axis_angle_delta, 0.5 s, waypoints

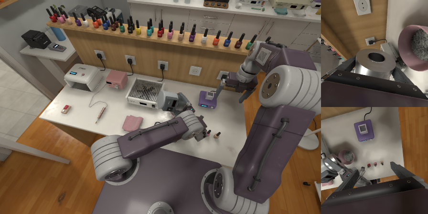R 488 -221 332, 0 0 -100, 0 -100 0, 110. L 527 37 161, 78 62 -9, -33 29 -90, 107. Camera 12 16 875, 52 13 -84, 25 -97 0

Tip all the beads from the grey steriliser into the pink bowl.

right position: -0.1 0.0 0.0; rotation: -0.49 -0.87 -0.01 0.1
left position: 0.5 -0.7 7.6; rotation: -0.97 -0.22 -0.07 26.5; gripper: 9.6
